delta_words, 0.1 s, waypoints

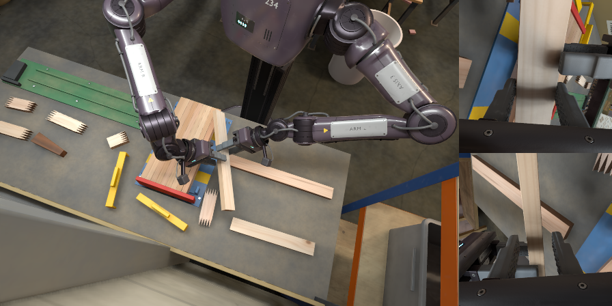R 11 786 296, 70 71 8, -70 71 -8, 38. L 34 801 339, -78 62 -9, -61 -79 -7, 46. Base. Camera 933, 6 92 38, 100 -6 0

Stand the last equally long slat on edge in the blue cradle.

R right 0 tipaway 0 close 38 L right 0 tipaway 0 close 10 B500500500
